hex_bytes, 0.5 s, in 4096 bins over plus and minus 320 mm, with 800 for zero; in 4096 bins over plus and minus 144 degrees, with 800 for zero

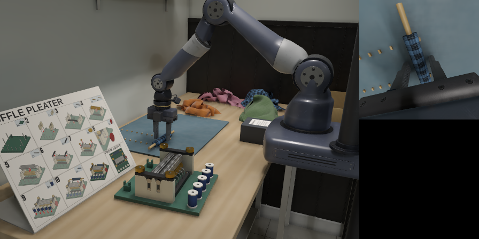R -60 478 1254, 0 100 0, 91 0 -42, 42. Base. Camera 510, 1 31 95, 100 -2 0

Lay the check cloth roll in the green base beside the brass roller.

7FF80480B800800800FC5800800800
